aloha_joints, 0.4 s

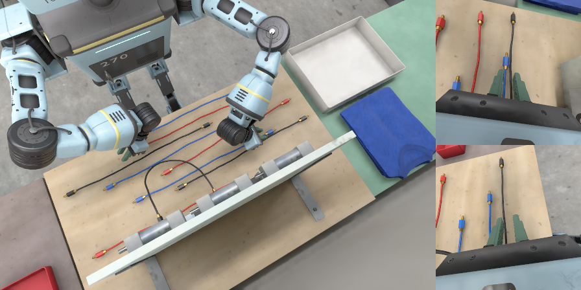R joints 124 12 -123 118 -90 99 6, 369 -176 920, 10 -66 -74, -99 -12 -2, 21. L joints 119 30 -122 93 -108 96 -31, 527 314 905, 7 66 -75, 99 -10 1, 21. Torso joints 448. Base. Camera 744 -18 1853, -26 17 -95, 47 88 3
[2.070, 0.531, -2.122, 1.631, -1.890, 1.684, -0.541, 0.19, 2.172, 0.210, -2.149, 2.055, -1.565, 1.732, 0.096, 0.19, 0.448, 0.000, 0.000, 0.000]

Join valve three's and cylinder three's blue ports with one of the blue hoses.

[2.041, 0.552, -2.124, 1.565, -1.855, 1.706, -0.504, 0.19, 2.101, 0.183, -2.162, 1.869, -1.529, 1.732, 0.080, 0.19, 0.448, 0.000, 0.000, 0.000]
